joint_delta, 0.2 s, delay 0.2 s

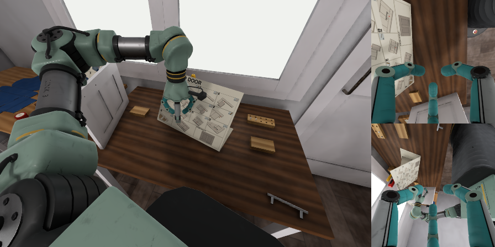R joints 104 49 -49 97 -102 135 33, 399 -198 479, 0 57 -82, -98 17 12, 46, tips 0 -31 147, 27 15 147, -27 15 147. L joints 117 56 -106 116 -109 109 -124, 426 281 242, 0 0 -100, -84 -54 0, 34, tips 0 25 133, 22 -13 133, -22 -13 133. Torso joints 334. Base. Head 32 44. Camera 98 44 592, 61 38 -70, 53 -85 0

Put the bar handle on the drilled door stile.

R500499500501500499502501t500499499i500500500m500500500 L500501500500500500499501t500499500i500500500m500500500 B444437365
